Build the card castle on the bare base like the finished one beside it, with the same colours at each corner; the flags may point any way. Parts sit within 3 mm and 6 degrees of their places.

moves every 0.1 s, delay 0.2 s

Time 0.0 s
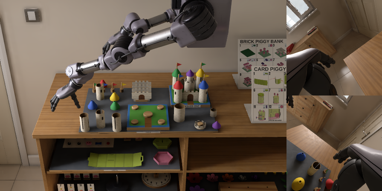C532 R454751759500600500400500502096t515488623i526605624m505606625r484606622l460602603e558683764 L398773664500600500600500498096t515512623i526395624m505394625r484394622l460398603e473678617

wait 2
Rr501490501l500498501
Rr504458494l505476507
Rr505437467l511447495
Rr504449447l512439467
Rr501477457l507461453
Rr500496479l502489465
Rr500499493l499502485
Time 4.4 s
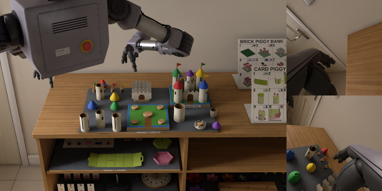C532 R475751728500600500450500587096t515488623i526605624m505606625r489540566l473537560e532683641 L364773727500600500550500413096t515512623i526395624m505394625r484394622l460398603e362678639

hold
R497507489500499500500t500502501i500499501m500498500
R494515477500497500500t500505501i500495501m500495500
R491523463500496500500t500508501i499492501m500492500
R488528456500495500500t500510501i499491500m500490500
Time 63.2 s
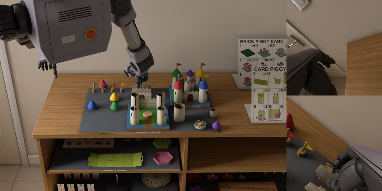C532 R486804763500600500502500600013t515533624i522561625m505561626r489540566l473538559e490715668 L365773754500600500550500413096t515512623i526395624m505394625r484394622l460398603e363678665

hold
R500500500
Rt500501500i500498500m500498500
Rt500504500i500495500m500494500
hold
Rt500504501i499495500m500494500
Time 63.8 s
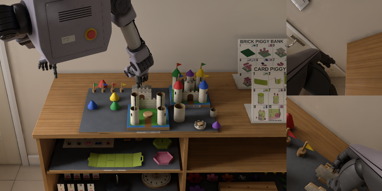C532 R486804763500600500502500600013t515533624i522561625m505561626r489540566l473538559e490715668 L365773754500600500550500413096t515512623i526395624m505394625r484394622l460398603e363678665

Rt500504501i499495500m500494500
Rt500504500i499495500
R500498500m500498499
R500486500t500507497i500498498m500497497
R501472499500499500500t501513495i500496497m500494496r500500497l500500498
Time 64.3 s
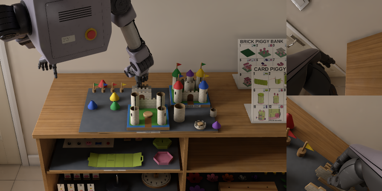C532 R486804763500600500502500600001t515537625i521553626m505553626r489540566l473538559e490715668 L365773754500600500550500413096t515512623i526395624m505394625r484394622l460398603e363678665

R502458497501495500500t502516494i500494497m500492496
R501452493500489500500t502514495m500493497r500500497l500500497
R500457487500480500500i499492497r500500497
R500467484499474500500l500500498
R500478485499477501500t501513495r500500497l500500498
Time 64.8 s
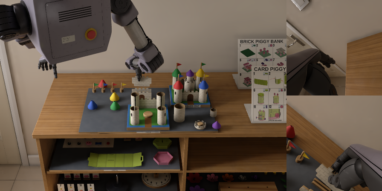C532 R487787761500600501494499600000t515540624i521554625m505552625r489540563l473538557e504711662 L365773754500600500550500413096t515512623i526395624m505394625r484394622l460398603e363678665

R500484490500482501500
R500492494500490501500r500501497l500501498
hold
Rr500501498l500501498
hold
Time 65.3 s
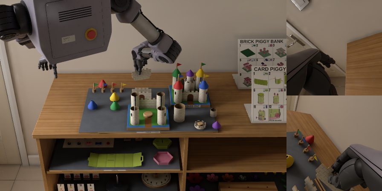C532 R486776755500600501460500592000t515540624i521553625m505552625r489540559l473538554e521699660 L365773754500600500550500413096t515512623i526395624m505394625r484394622l460398603e363678665

Rr500501499l500501498 B499500500
B492496500
B479490500
Rr500501499 B466483500
B456478499
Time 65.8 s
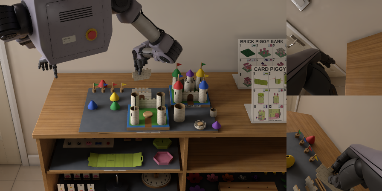C532 R489776753500600500460499591000t515540624i521553625m505552625r488542556l472540551e524699658 L367773752500600500550500413096t515512623i526395624m505394625r484394622l460398603e367678663

B451475499
B453476500
B459479500
B470485500
B483492500
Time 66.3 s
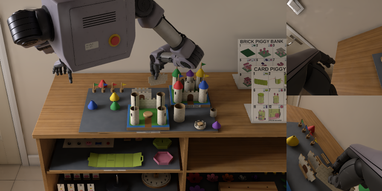C532 R511776738500600500460500592000t515540624i521553625m505552625r488543556l472540551e543699645 L390773738500600500550500413096t515512623i526395624m505394625r484394622l460398603e385678651

hold
hold
hold
hold
hold
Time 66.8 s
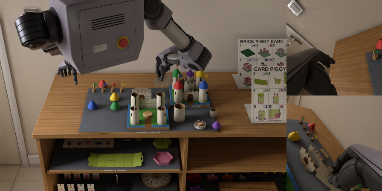C532 R516776735500600500460499592000t515540624i521553625m505552625r488543556l472540551e551699640 L395773734500600500550500413096t515512623i526395624m505394625r484394622l460398603e393678645

hold
R500493495500495500500
R500486488501489500500
R501486479501481500500
R500491471501474501500
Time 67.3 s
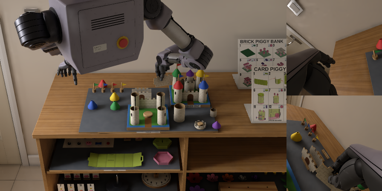C532 R516773733500600501453499588000t515540624i521553625m505552625r488543556l472540551e555695640 L395773734500600500550500413096t515512623i526395624m505394625r484394622l460398603e393678645

R500494468501470502500
R500496467500469502500
R500498467500469501500
R500500466500469501500
R500501466500469502500
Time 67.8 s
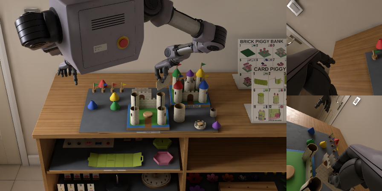C532 R516770717498600502418497556000t515540624i521553625m505552625r488543556l472540551e568678644 L395773734500600500550500413096t515512623i526395624m505394625r484394622l460398603e393678645

R499502467500469502500
R499504468499469502500
R499507470499472502500
R499511477499479502500
R500513485499486501500
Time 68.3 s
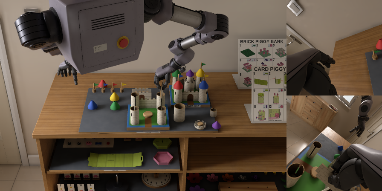C532 R516771700494600501400494503000t515540624i521553625m505552625r488543556l472540551e570668650 L395773734500600500550500413096t515512623i526395624m505394625r484394622l460398603e393678645

R499509493499493500500
R500503498
hold
hold
R500502500500502500500
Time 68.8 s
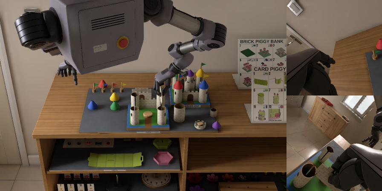C532 R515776694493600499401493485000t515540624i521553625m505552625r488543556l472540551e568676646 L395773734500600500550500413096t515512623i526395624m505394625r484394622l460398603e393678645

R500504501501504499500
R500506500501504499500
R500508500501503499500
R500513500
R500517500
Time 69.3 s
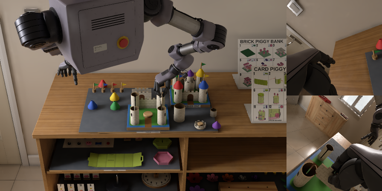C532 R516778694494600500401494490000t515540624i521553625m505552625r488543556l472540551e568677645 L395773734500600500550500413096t515512623i526395624m505394625r484394622l460398603e393678645

R500519500
R500520500
R500520500
R500520500
R500519500
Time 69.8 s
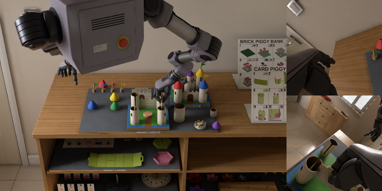C532 R516787694494600500401494491000t515540624i521553625m505552625r488543556l472540551e562688640 L395773734500600500550500413096t515512623i526395624m505394625r484394622l460398603e393678645

R499517500
R500514500
R500513500
R500511500
R500508500
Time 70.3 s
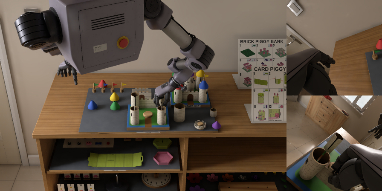C532 R516796694494600500401494491000t515540624i521553625m505552625r488543556l472540551e554697639 L395773734500600500550500413096t515512623i526395624m505394625r484394622l460398603e393678645

R500504500
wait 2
Rt501510497i500494498m500495497
R501500500t500503499i500498499m500498499
Rt500499500i500501500m500501500
R500500500
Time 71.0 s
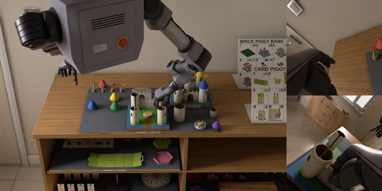C532 R515799694494600501401494491000t515539624i521553625m505552625r488543556l472540551e551700639 L395773734500600500550500413096t515512623i526395624m505394625r484394622l460398603e393678645

Ri500501500m500501500
Rt500499500i500501500m500501500
Rt500497500i500503500m500503500
Rt500494500i501505500m500507500r500499503l500499502
Rt500495500r500498506l500499504
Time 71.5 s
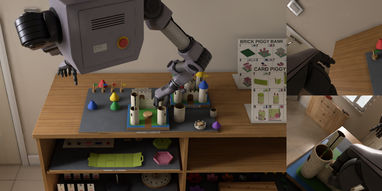C532 R515799694495600501401495491002t515537624i521555625m505554625r488543556l472540551e551700639 L395773734500600500550500413096t515512623i526395624m505394625r484394622l460398603e393678645

Rt500498500i500503500r500497507l500499505
R500495500t500499500i500502500m500502500r500499506l500499505
R500483500r500500504l500499504
R500472504500502500500m500501500r500500503l500499503
R496465511500508500500
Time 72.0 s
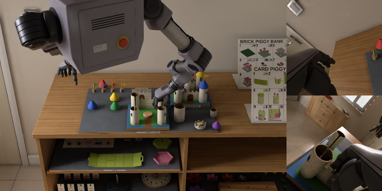C532 R515798694494600501401495491013t515532624i522560625m505560625r489540563l473538556e552699639 L395773734500600500550500413096t515512623i526395624m505394625r484394622l460398603e393678645

R490467518500516500500l500500501
R486478525499523500500
R484489530499526499500
R483497532500527499500
R483502533501529500500
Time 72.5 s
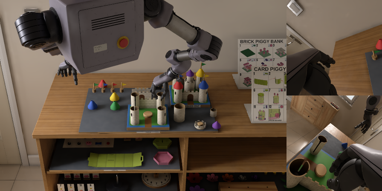C532 R511782703496600501402496518014t515532624i522561625m505561625r489540566l473538559e561689640 L395773734500600500550500413096t515512623i526395624m505394625r484394622l460398603e393678645

R483505533500529500500
R483506533500528499500
R483507533500529499500
R483508532500529499500
R483508533500529499500
